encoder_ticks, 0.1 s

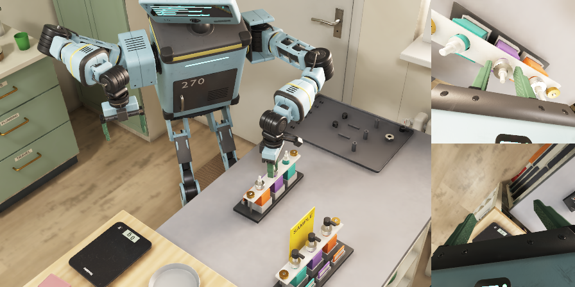R joints 9 125 25 116 123 -80 35, 403 -362 324, 0 0 -100, 0 100 0, 110. L joints 119 23 -106 85 -84 77 111, 550 108 126, 1 0 -100, 78 -63 0, 42. Torso joints 427. Base. Camera 1808 -424 1362, -75 20 -63, 30 95 -6
2148,3469,2328,3365,3442,1132,2450,110,3406,2307,848,3010,1088,2922,3317,42,427,0,0,2048

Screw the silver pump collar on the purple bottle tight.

2148,3469,2328,3365,3442,1132,2450,110,3407,2306,845,3009,1089,2922,3498,2,427,0,0,2048
